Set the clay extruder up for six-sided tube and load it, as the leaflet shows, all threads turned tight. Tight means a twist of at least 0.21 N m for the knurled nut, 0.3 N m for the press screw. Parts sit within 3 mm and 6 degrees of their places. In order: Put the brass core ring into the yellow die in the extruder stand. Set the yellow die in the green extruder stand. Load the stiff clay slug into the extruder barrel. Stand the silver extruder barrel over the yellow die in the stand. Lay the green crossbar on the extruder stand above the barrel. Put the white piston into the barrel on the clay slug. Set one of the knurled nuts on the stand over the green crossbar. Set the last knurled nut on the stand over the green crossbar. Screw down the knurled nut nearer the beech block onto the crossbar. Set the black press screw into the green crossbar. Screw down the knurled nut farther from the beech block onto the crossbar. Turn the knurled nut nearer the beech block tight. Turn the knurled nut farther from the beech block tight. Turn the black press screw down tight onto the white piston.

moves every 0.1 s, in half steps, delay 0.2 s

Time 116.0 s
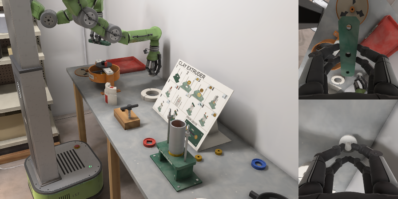C528 R508671679500600500568500574010t519488646i518513646m482504646r482494646e447598631 L420628696499600500546501589034t518525646i518475647m482475646r482525646e349591679

R461408525
R461408525
R463408524
R461408525
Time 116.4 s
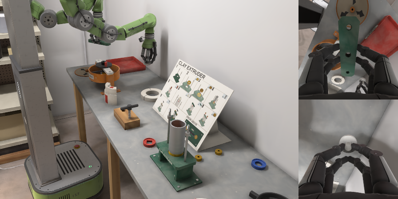C528 R500652684501600500568499574010t519488646i518513646m482504646r482494646e442597632 L420627696499600500546500589034t518525646i518475647m482475646r482525646e349591679

R460410523
R462410522
R464416522
R472430518
